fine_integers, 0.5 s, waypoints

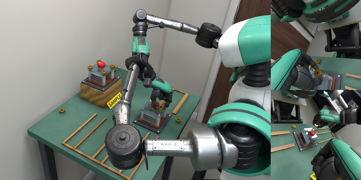R 532 -140 163, 0 0 -100, -61 79 0, 0, tips 21 44 80, 18 48 125, 6 44 74, -10 40 66, -23 39 60. L 364 15 110, -4 1 -100, 77 63 -2, 7, tips 16 -31 124, 16 -62 125, 7 -45 63, -10 -42 56, -22 -41 51. Base. Camera 127 748 709, 36 -74 -57, -87 -48 8
53225,-13974,16292,-10078,29726,52,0,2116,4387,8039,1756,4771,12454,574,4356,7400,-996,4026,6599,-2252,3851,6003,36419,1484,11048,-13285,-28014,122,735,1610,-3112,12402,1568,-6238,12521,669,-4458,6286,-1007,-4234,5588,-2199,-4140,5076,0,0,0

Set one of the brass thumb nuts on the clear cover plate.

53235,-13974,16279,-10078,29729,53,0,2083,4368,7982,1713,4825,12460,572,4355,7390,-997,4026,6589,-2207,3876,6064,36492,1516,10188,-13387,-28217,453,0,1727,-4751,11898,1827,-4568,11931,668,-4460,6278,-1019,-4254,5572,-2128,-4141,5152,12,3,0
